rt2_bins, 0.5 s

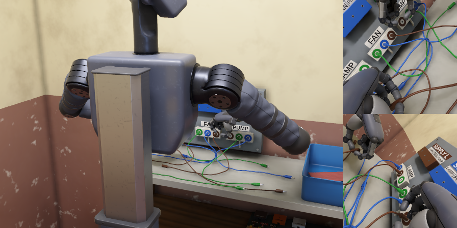R 568 -98 116, 28 24 -93, 27 91 31, 9, tips 17 30 107, 18 65 108, 6 43 74, -10 40 65, -22 40 58. L 458 72 65, 13 -1 -99, -88 46 -11, 0, tips 18 -37 105, 19 -57 107, 7 -45 63, -10 -43 56, -22 -42 51. Base. Camera -971 -456 673, 90 34 -28, 35 -94 -2

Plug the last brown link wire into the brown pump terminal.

0 86 98 127 122 144 59 232 128 128 128 128 128 128 128 128 128 128 128 129 128 127 129 150 89 135 120 115 72 255 128 128 128 128 128 128 128 128 128 128 128 128 128 128 128 128 128 128
